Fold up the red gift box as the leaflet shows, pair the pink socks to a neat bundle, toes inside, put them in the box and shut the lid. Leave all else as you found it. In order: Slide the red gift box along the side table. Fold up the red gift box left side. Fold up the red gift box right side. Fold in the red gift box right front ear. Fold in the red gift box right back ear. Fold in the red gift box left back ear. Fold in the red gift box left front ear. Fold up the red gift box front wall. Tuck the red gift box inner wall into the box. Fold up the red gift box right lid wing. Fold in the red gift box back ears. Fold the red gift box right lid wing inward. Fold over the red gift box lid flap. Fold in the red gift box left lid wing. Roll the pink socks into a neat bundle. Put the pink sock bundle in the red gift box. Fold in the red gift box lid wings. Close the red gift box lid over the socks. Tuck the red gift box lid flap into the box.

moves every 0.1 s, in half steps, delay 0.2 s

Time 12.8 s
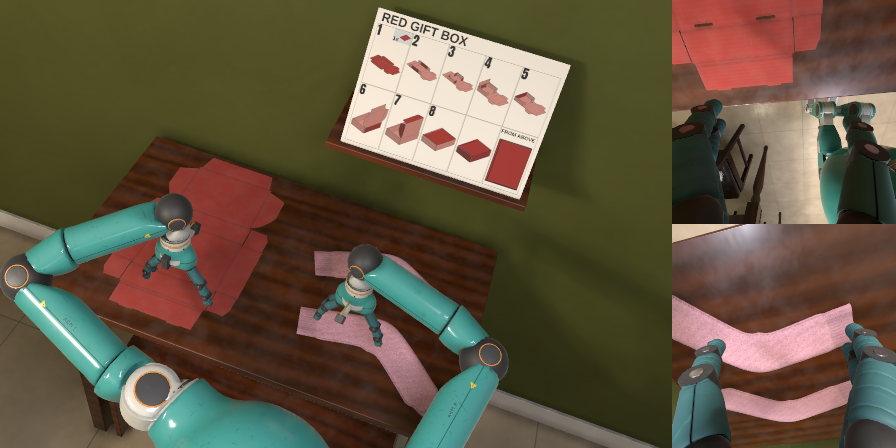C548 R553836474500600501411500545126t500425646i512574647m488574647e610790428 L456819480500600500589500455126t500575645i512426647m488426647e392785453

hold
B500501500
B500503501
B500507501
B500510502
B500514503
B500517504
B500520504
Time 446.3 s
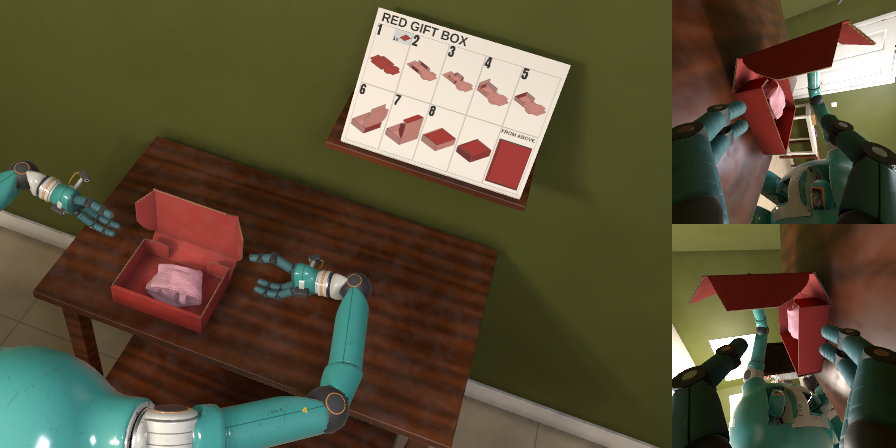C548 R500835506406521526520598493080t500450646i512548647m488548647e539829418 L410836535591518464507405469081t500550645i512451646m488452646e315831493

R498504514481496513500 L510504509464502508500e533512510
R496506513481496513500 L510506509464502510500e536516511
R496506513479498513500 L510508509464500510500e528508511
R498504512479498513500e479512529 L510506507464500510500e527508508
R497506511479498513500e476512530 L510506507462500509500e533512508
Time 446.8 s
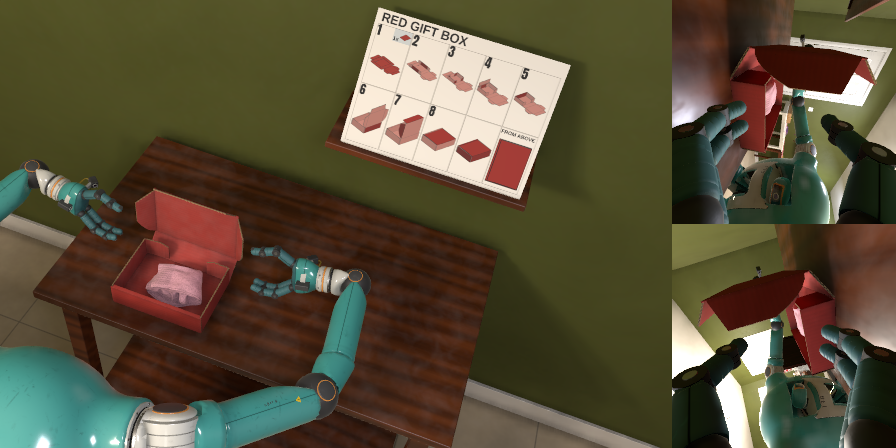C548 R499836510403513520508596475080t500450646i512548647m488548647e534832426 L413837538589512457515401503081t500550645i512451646m488452646e324835496

R496506513479498513500 L510506509464500508500
R497504510484498510500 L508504507471500506500
R498504506489498507500 L507504504479500506500
L504500501489500503500
R499500502498500501500
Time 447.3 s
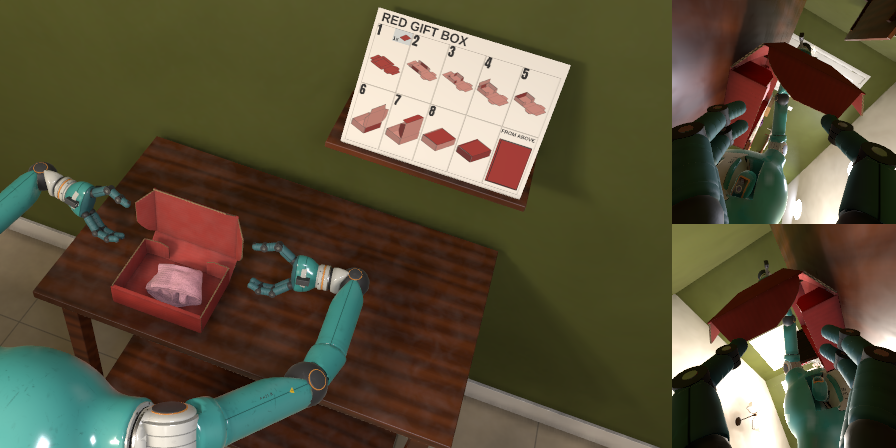C548 R499838513402506516498591459081t500450646i512548647m488548647e529833433 L415839539588505454523408533081t500550645i512451646m488452646e331837498

L500500500500500500500
hold
hold
R495500503 L504500499
R490500505498500501500 L511500499498500499500
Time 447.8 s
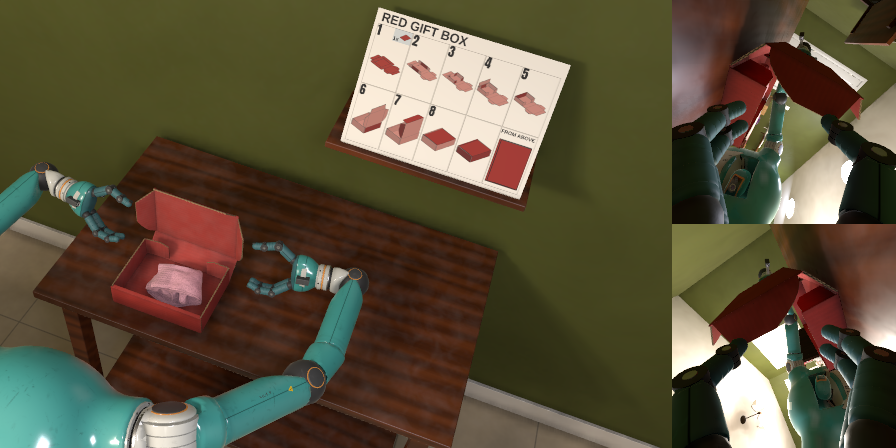C548 R498838513401505516497590457081t500450646i512548647m488548647e528833435 L416839539588505453524410536081t500550645i512451646m488452646e332836499

R488500507 L513500500496500501500
R488500507497500503500 L513500500496500501500
R488500505497500503500 L513500500e513512500
R488500505497502503500 L515500500496500499500e515514498
R488498505498502501500 L513500500496500501500e513510500
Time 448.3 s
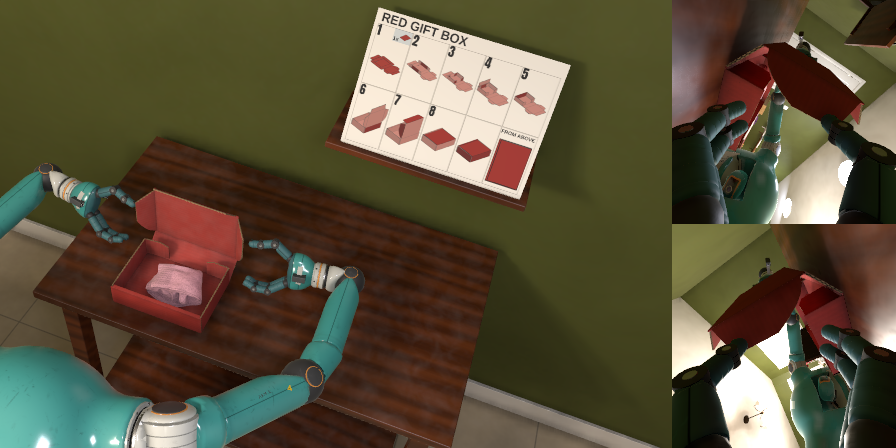C548 R496837515401503516496589455081t500450646i512548647m488548647e527834435 L418839539588504453524411538081t500550645i512451646m488452646e334837499

R488498507498500501500 L513498500496500501500e508502500
R488500507497500503500 L513498500e509502498
R488500505497500503500 L513500500498498499500e506502500
R493500502 L508500500
hold
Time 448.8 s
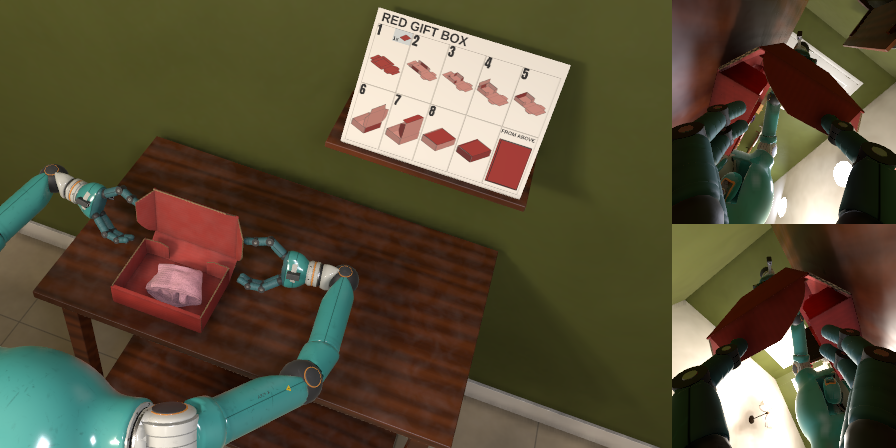C548 R492837516401502516494588453081t500450646i512548647m488548647e526835436 L422838539588502453524412541081t500550645i512451646m488452646e337839499

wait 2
R499500502 L502500499
R498500501 L503500497
R494500498 L503500497
R495500496502500499500 L502500494502500501500
R495500496 L502500494502500499500
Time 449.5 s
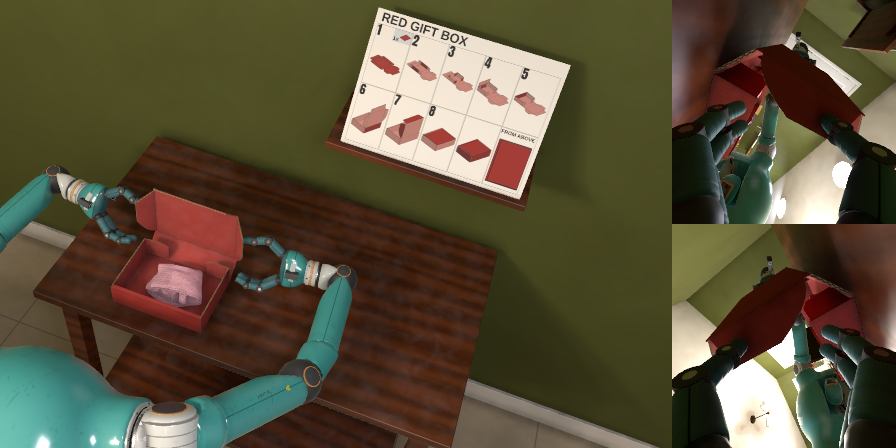C548 R492837517401501516493588453081t500450646i512548647m488548647e526835436 L423838539589502454523412541081t500550645i512451646m488452646e337839499

R495500496502500499500 L502500494502500499500
R495500496504500499500 L504502495502500499500
R496500499 L504502495504500499500
R496502499502500499500 L504500495
R494500498502500499500 L502500494504502499500
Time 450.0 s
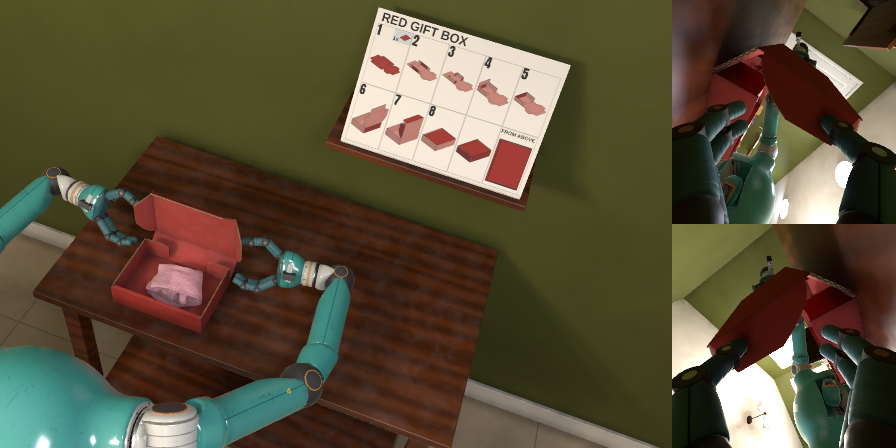C548 R490837516401502516494589455081t500450645i512548647m488548647e527836434 L423838538589502454523411539081t500550645i512451646m488452646e336840498

R495500496504500499500 L502500494
R495500496504500499500 L504500495502500499500
R494502498503500497500 L504502495504500499500
R494502498503500497500 L504502495504500499500
R494502498502500499500 L503502497
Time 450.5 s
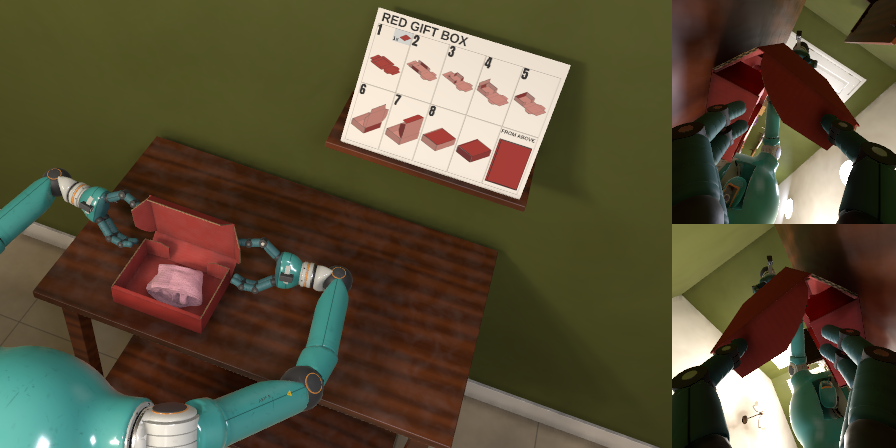C548 R489838515401502517495591458081t500450645i512548647m488548647e527837433 L424838536589503454522410537081t500550645i512451646m488452646e336841498

R494500498502500499500 L503502497502500499500
R494500498504500499500 L504500495504500499500
L504500495504500499500
R498502499
R498500499
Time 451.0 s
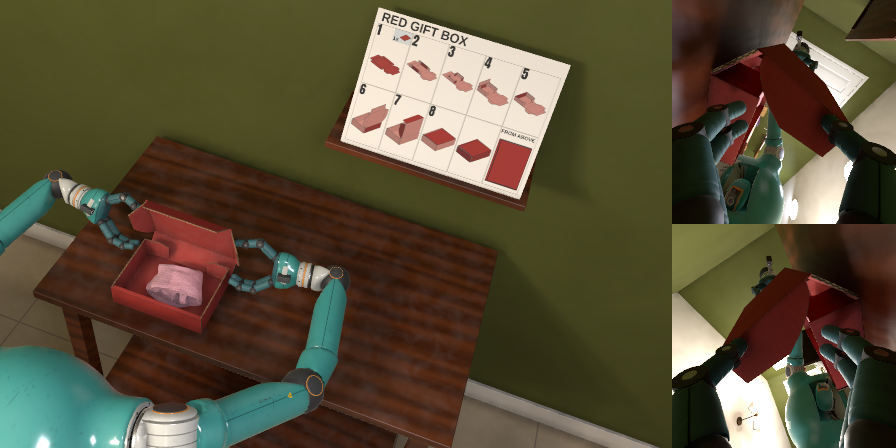C548 R487838515401503517496592461081t500450645i512548647m488548647e527838432 L425839535589504454521408533081t500550645i512451646m488452646e335841497

hold
hold
R504500499 L495500503
R511500499 L490500505
R513500498 L488500507
R513500498 L488500507
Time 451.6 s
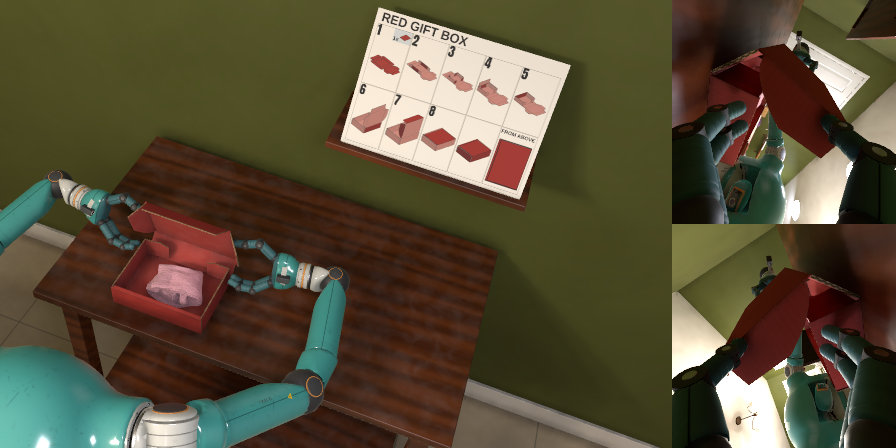C548 R487838514401503517496592461081t500450645i512548647m488548647e527838432 L425839535589504454521408533081t500550645i512451646m488452646e335842497

R513500498 L488500507
R513500498 L488500505
R513500498 L488500505
R513500498 L488500507
R511500497 L489500507
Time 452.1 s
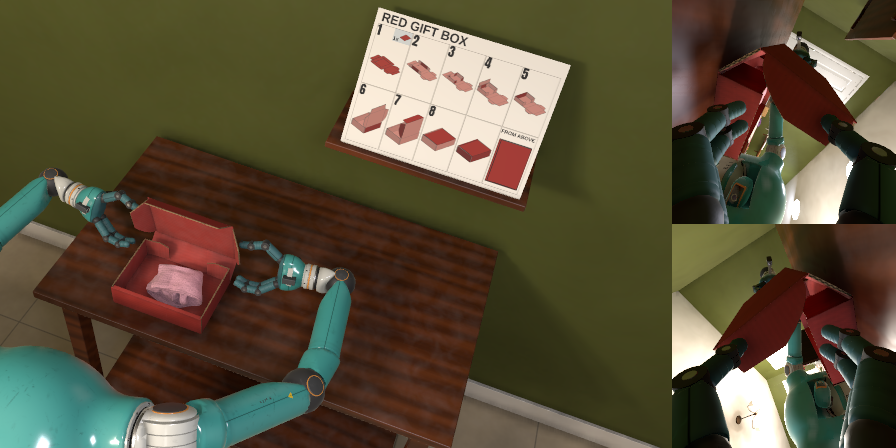C548 R491838514401503517496592461081t500450645i512548647m488548647e528837432 L422839536589504454521408533081t500550645i512451646m488452646e335841497

R511500497 L490500505
R509500498 L493500502
hold
hold
hold
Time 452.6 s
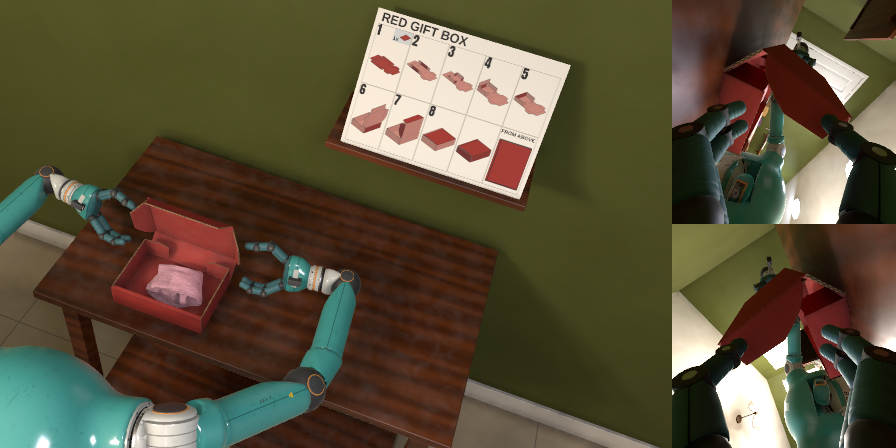C548 R494838513401503517496592461081t500450645i512548647m488548647e528836432 L419839538589504454521408532081t500550645i512451646m488452646e334840498

Lm500519500
Lm500514502
Lm500521498
Lm500520497
Lm500520496
Lm500517497
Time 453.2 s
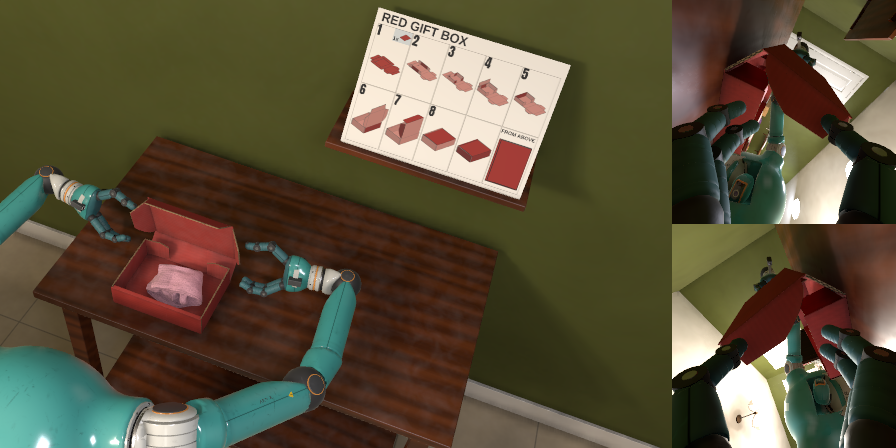C548 R494838513401503517496592461081t500450645i512548647m488548647e528836432 L419839538589504454521408533074t500550645i512451646m488467647e334840498

Lm500516497
Lm500515496
Lm500514496
hold
hold
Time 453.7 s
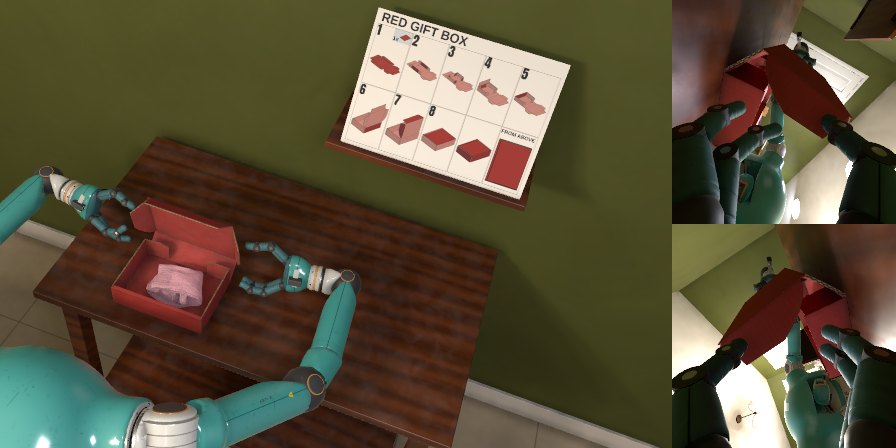C548 R494838513401503517496592461081t500450645i512548647m488548647e528836432 L419839538589504454521408533061t500550645i512451646m488493642e334840498

hold
Rm500491500
Rm500481500
Rm500479499
Rm500479497
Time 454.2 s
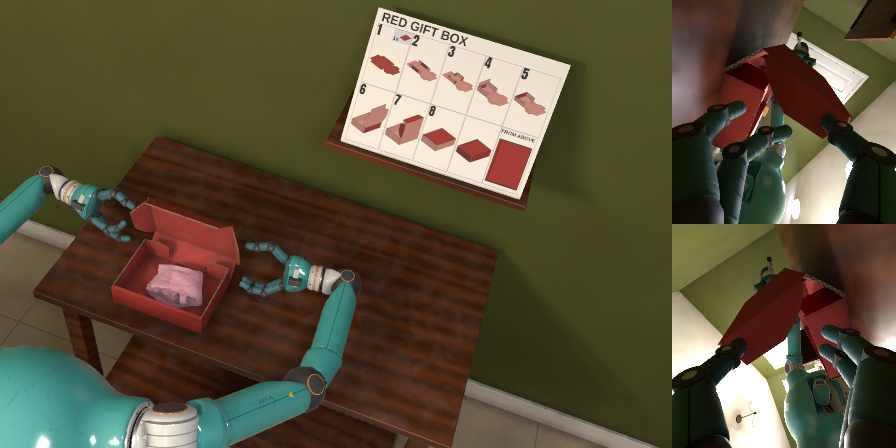C548 R494838513401503517496592461079t500450645i512548647m488545647e528836432 L419839538589504454521408533056t500550645i512451646m488502639e334840498

Rm500481497
Rm500483497
Rm500484497
Rm500484496
Rm500485496
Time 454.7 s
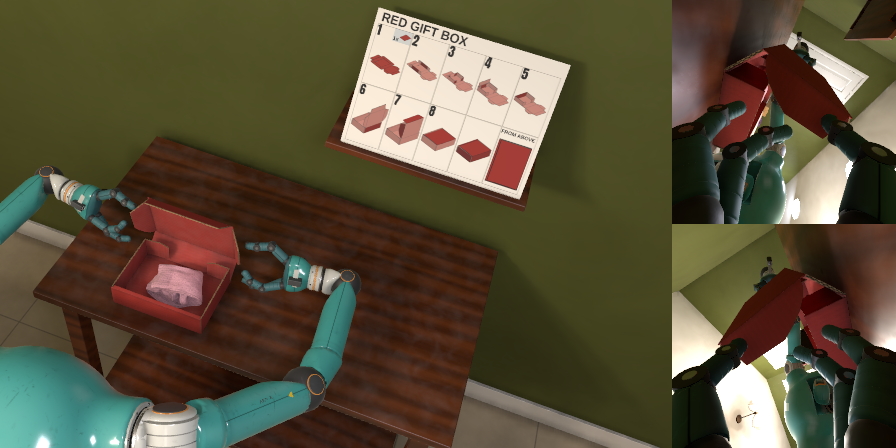C548 R494838513401503517496592461064t500450646i512548647m488515644e528836432 L419839538589504454521408533056t500550645i512451646m488502639e334840498

hold
Rm500494498
hold
R500500500502500499500
R499500502507504498500 L502500501505496497500
R499500504511508497500 L505500504512492495500
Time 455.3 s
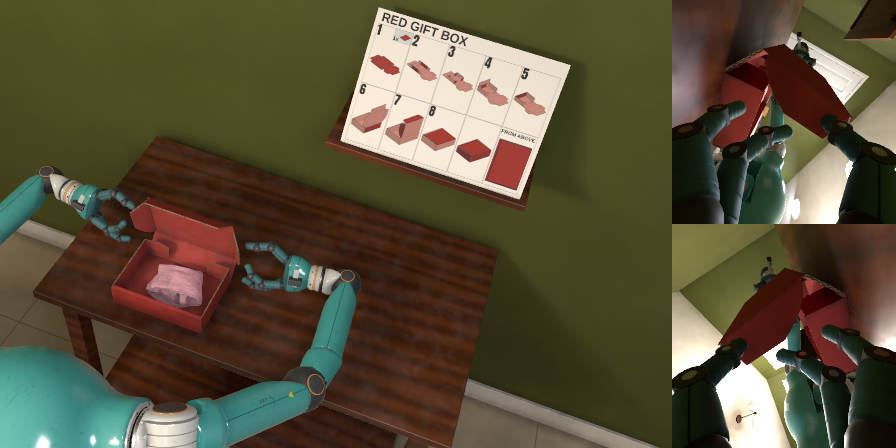C548 R494838513401503517496592461056t500450646i512548647m488498639e528836432 L419839538589504454521408533056t500550645i512451646m488502639e334840498

R498502506518510495500 L507502504519490493500
R499500510525514493500 L509502505524486490500
R499502510528516492500 L511502505526484489500
R497502510528518492500 L511502505528484490500
R497502510528518492500 L513502504526484489500
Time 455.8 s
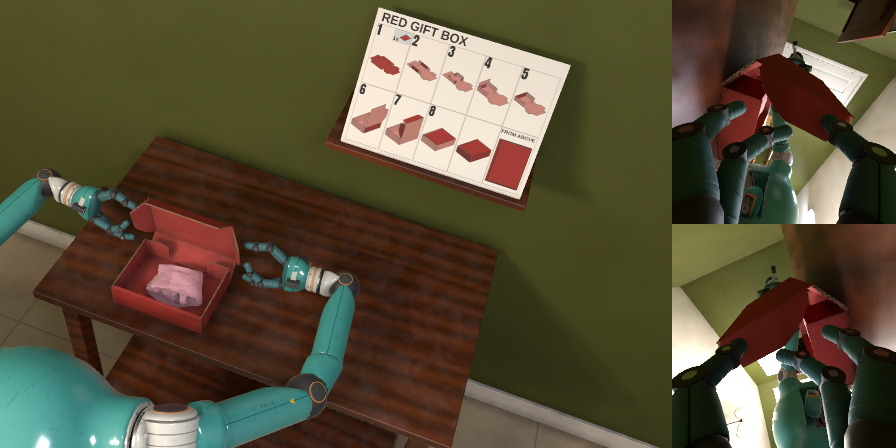C548 R494838515403504525498597474056t500450646i512548647m488498639e529839428 L420839539592505461514403522056t500550645i512451646m488502639e331843495

R500502508525516493500 L511504503524484490500
R500502508521512494500 L509502505521488492500
R498502506516508496500 L505500504516492494500
R499500504509506498500 L504502501
L502502501502498499500
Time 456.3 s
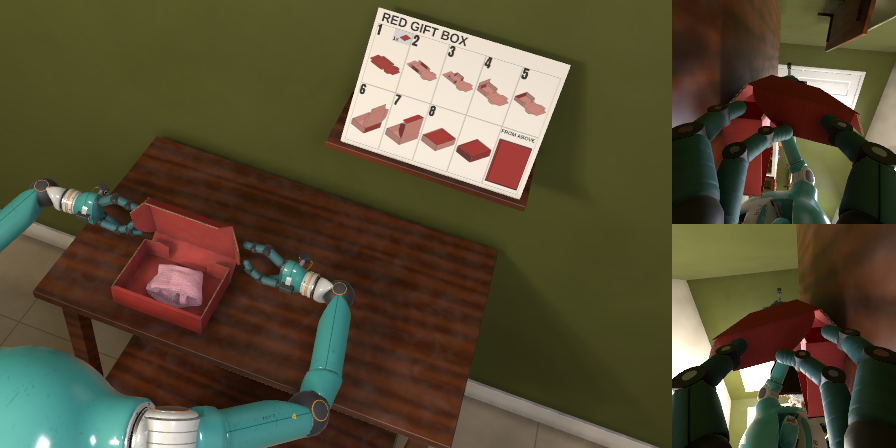C548 R493839518408504540503600497056t500450646i512548647m488498639e531843422 L423840540597503476503400500056t500550645i512451646m488502639e328848491

hold
hold
R498500499 L502500499
R496500501
R494502500 L505500497
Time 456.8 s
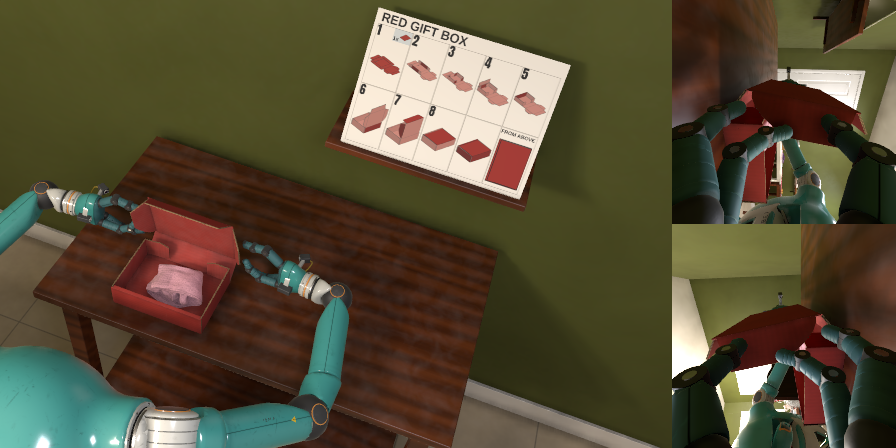C548 R493839518409503542504600501056t500450646i512548647m488498639e531844421 L424840541598503478502400496056t500550645i512451646m488502639e328849490

R492502498 L506500495
R492500498 L504502493
R492500498 L504502493
R490500497m500499500 L506500494
R490502497 L506500494m500499501
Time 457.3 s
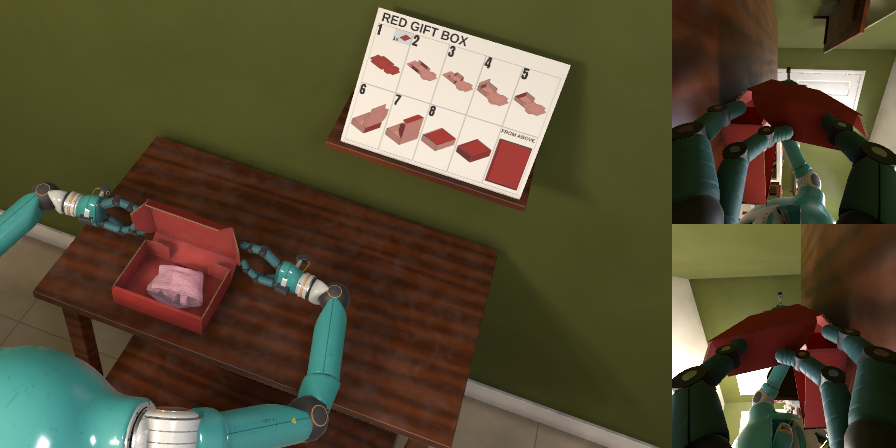C548 R491839518409503542504600501056t500450646i512548647m488498639e531845420 L425840540598503478502400496056t500550645i512451646m488503639e328849490

R492500500 L506502494
R492500500m500501501 L506502494
R492500500m500502501 L508500494m500498502
R492502500m500503502 L507500496
Rm500504502 Lm500498502
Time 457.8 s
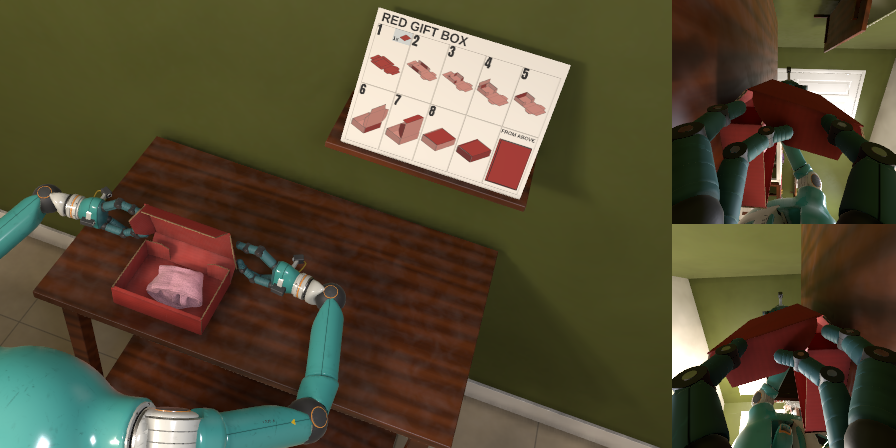C548 R489839518409503542504600501055t500450646i512548647m488496638e530846419 L426840538598503478502400496056t500550645i512451646m488503639e328850490

Rm500505503
Rm500506503 Lm500498501
Rm500506503
Lm500499499
Rm500503502
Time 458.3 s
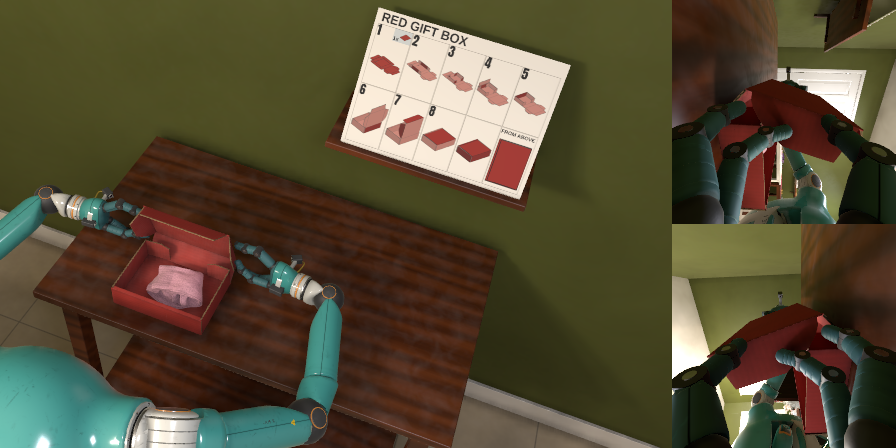C548 R488839517409503542504600501056t500450646i512548647m488499639e530846419 L427840538598503478502400496056t500550645i512451646m488502640e328850490

Rm500500501 Lm500501498
Rm500497499 Lm500502499
Rm500494497
Rm500492496 Lm500502501
Rm500493496 Lm500501502
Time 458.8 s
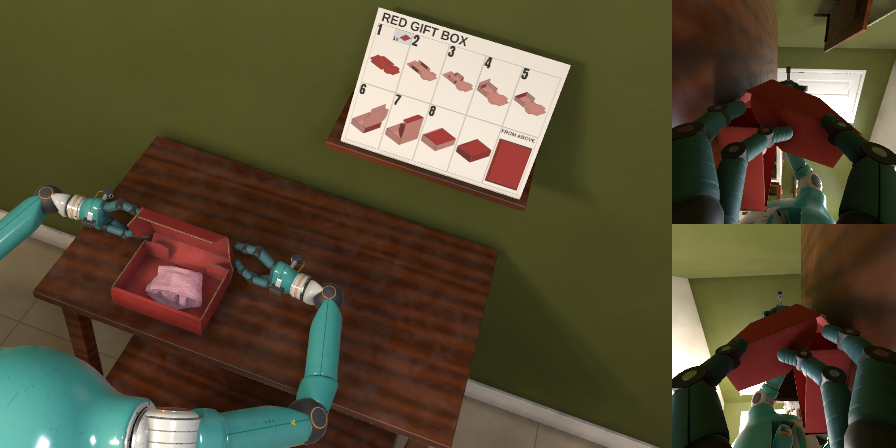C548 R488839518409503542504600501056t500450646i512548647m488499640e530846419 L427840538598503478502400496056t500550645i512451646m488503638e328850490

Rm500497498 Lm500500503
Rm500502501 Lm500498503
Rm500505503 Lm500496502
Rm500509505 Lm500495501
Rm500512506 Lm500494499
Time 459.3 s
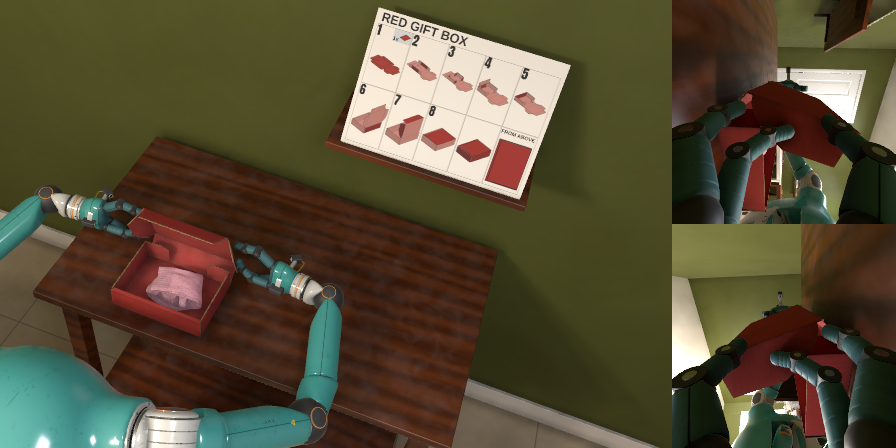C548 R488839518409503542504600501053t500450646i512548647m488493636e530846419 L427840538598503478502400496055t500550645i512451646m488504640e328850490

Rm500514506 Lm500496498
Rm500511504 Lm500499497
Rm500504501 Lm500502499
Rm500495497 Lm500503500
Rm500487494 Lm500503501
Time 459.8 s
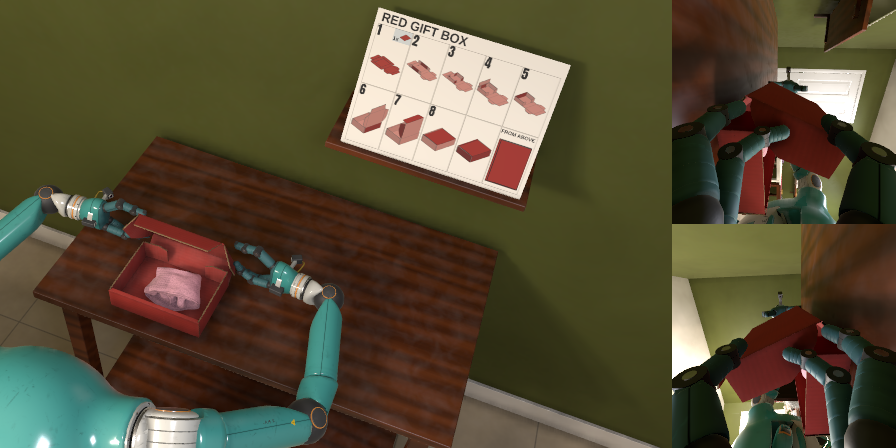C548 R488839518409503542504600501060t500450646i512548647m488507643e530846419 L427840538598503478502400496058t500550645i512451646m488499638e328850490

Lm500503501
Lm500503501
hold
hold
Lm500499500
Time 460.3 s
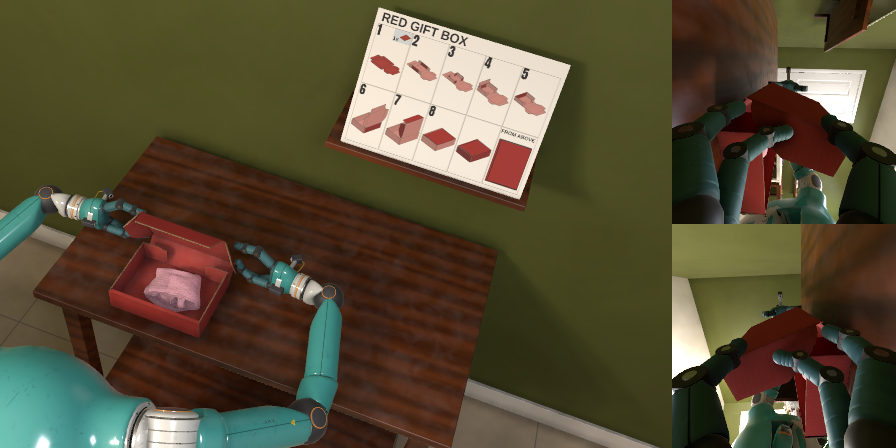C548 R488839518409503542504600501054t500450646i512548647m488495637e530846419 L427840538598503478502400496055t500550645i512451646m488503639e328850490

Rt500505500i500497500m500517507 Lt500495500i500504500m500482505
R509498498506498495500t500513500i500488500m500532510 L491498502506500500500t500486500i500512500m500470507
R518494495512498493500t500513500i500488500 L481494507513502498500i500512500
R530490492522496490500t500512500i500488500 L472492510522504496500t500488500i500512500
R535492490527496485500t500512500i500488500m500508501 L467488513531504495500t500488500i500512500e492488506
R527490494530496484500t500502500i500499500m500501500 L474488511535504494500t500497500i500503500e494488506
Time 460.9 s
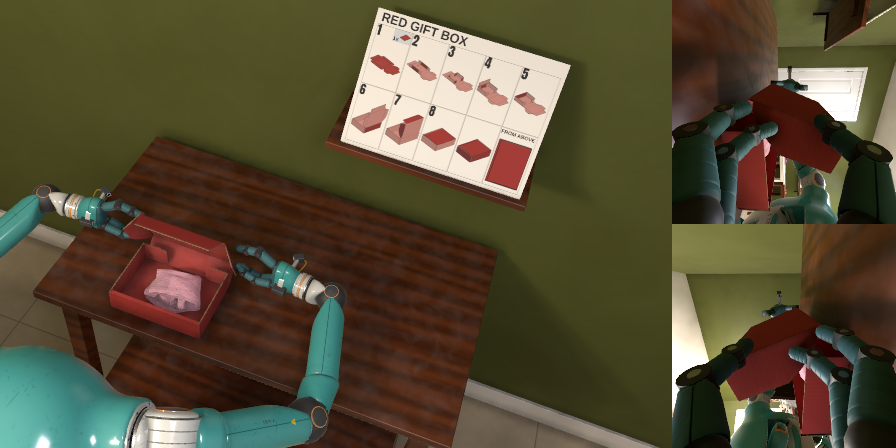C548 R491838517409503541507599508051t500462646i512538647m488521646e531845420 L424840539597503478501401490051t500538645i512461646m488478646e327849490

R516490496530496484500t500511497i500492498m500492497 L483490507533506493500t500493499i500505499m500505499
R509492498530494484500t500505500i500495500m500501500 L491492503533506493500t500498500i500502500m500499500
R509492498532494485500t500504500i500495500 L494492505535506494500t500496500i500505500
R506492500532496485500t500499501i500500501m500504501 L495492503535506496500
R506494500530496484500t500500501i500498500m500502500 L495492503533504495500t500496499m500502500
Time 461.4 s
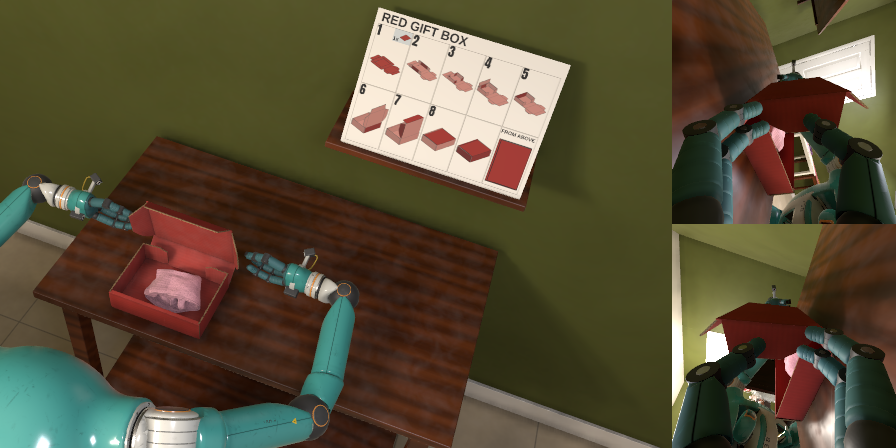C548 R496836515408506539519593532035t500473644i512529646m488521645e531844421 L419837541597504475495407462039t500529645i512469646m488477646e327848491

R504494499530494484500m500501500 L495494503533504493500t500485495i500510497m500512497
R504494499532494485500i500498500 L495494503533506493500t500497500i500502500m500502500
R504494499531496486500 L497494503533506495500t500503502i500500501m500497501
R502494499530496484500 L498494501533504493500t500508503m500493502
R502494501530496484500 L498494499535504494500
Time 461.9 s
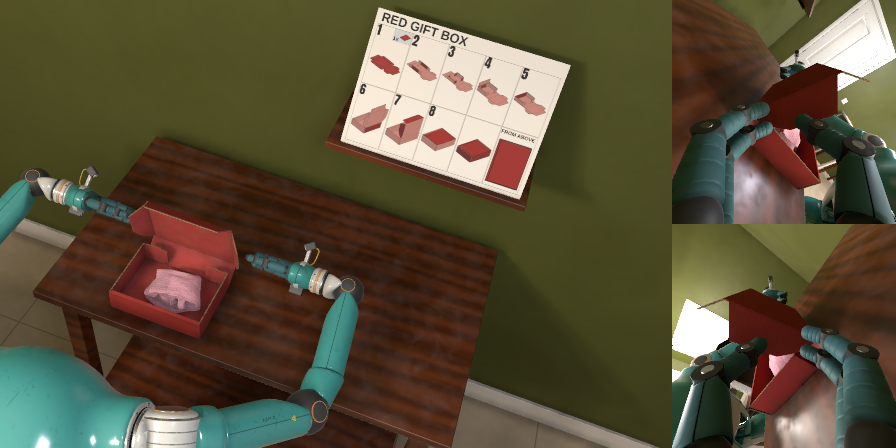C548 R498834515407509536531573561036t500473646i512526646m488526646e530843423 L418835542596508472487427433025t500520643i512477645m488480645e329847492

R502492501530494484500 L498494499535506494500
R502494501530494484500 L499492502533506495500
R502492501532496485500 L499494502533504495500
R500494500531496486500 L499494502533504493500
R500494500530494484500 L500494500535506494500
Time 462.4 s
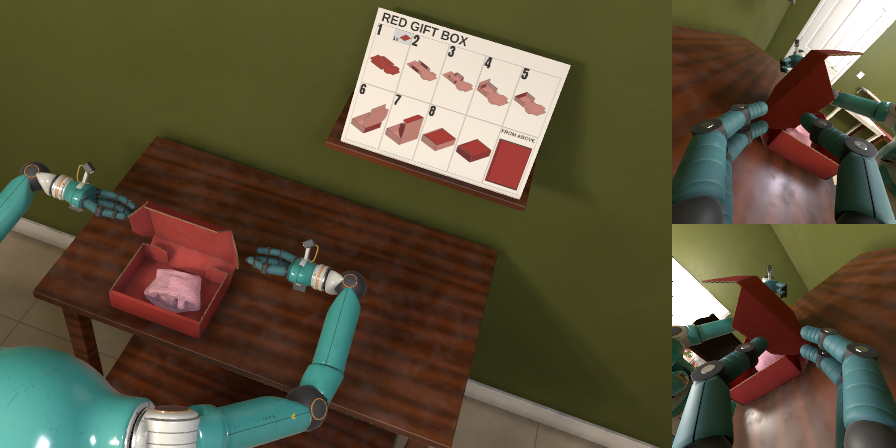C548 R499833515407512535536550578036t500473646i512526646m488526646e530842425 L417834542595511471481450416035t500527646i512474647m488475647e330846493

R499494502530494484500 L500492500533506493500
R502492501532496485500 L499492502533504495500
R502494501532496485500 L499492502535504496500
R500494500530496484500 L500492500535506494500
R500492500529496486500 L500494500533506493500
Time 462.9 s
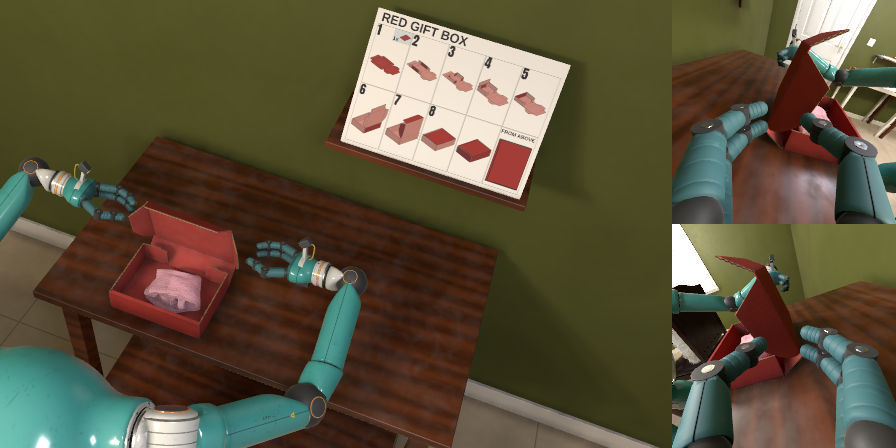C548 R499831515408515535538520590036t500473646i512526646m488526646e529842426 L417832542595515472475480405035t500527646i512474647m488475647e332846494

R500494500530496484500e504494499 L499494502533504493500
R500494500530494484500 L499494502533504495500
R500492500530494484500 L500494500533506495500
R500494500524496489500 L502496499526504495500
R500496500519498491500 L502496501520502496500
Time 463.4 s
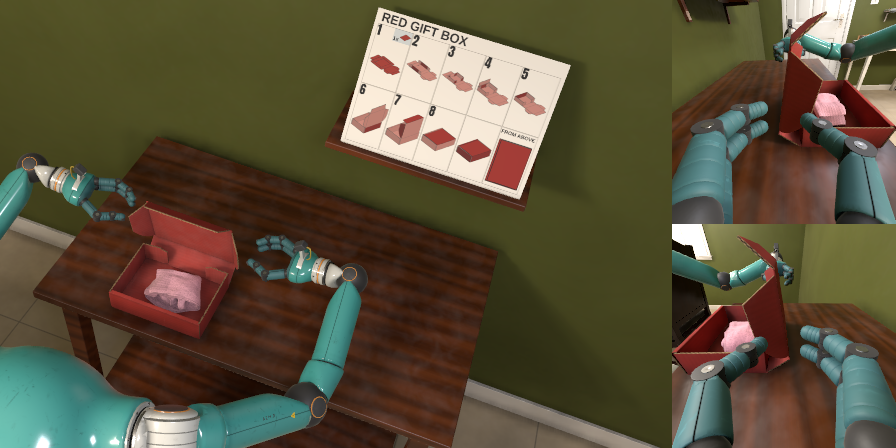C548 R499829515409519536534488593036t500473646i512526646m488526646e529841426 L417830542595518473471512405035t500527646i512474647m488475647e332845494

L500498500511502497500
hold
R500500500500500500500
hold
R498502501 L502500499498500501500
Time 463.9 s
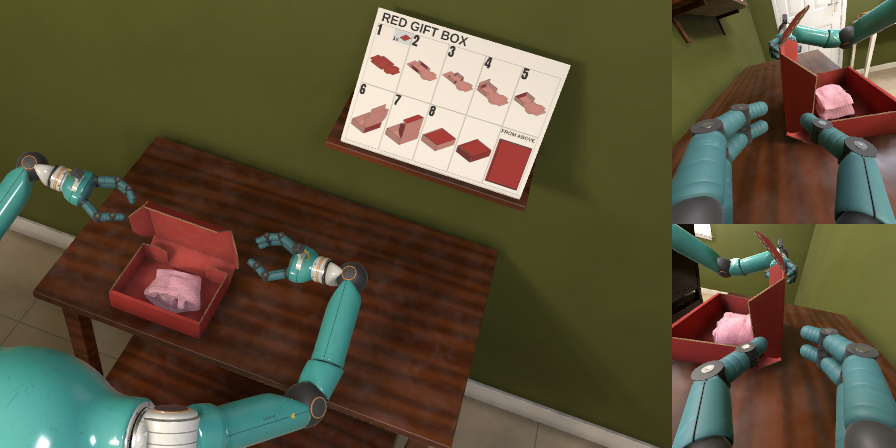C548 R499828515409520537531472591036t500473646i512526646m488526646e529842426 L417829542595519474469528409035t500527646i512474647m488475647e333845494

R479504502489500503500 L520504489488500505500e501498502
R455506505479500508500 L544508480479500506500e510502503
R429506508483500507500 L567508466484500506500
R414506509 L578504457
R438502506498500499500 L554502468
L521500487
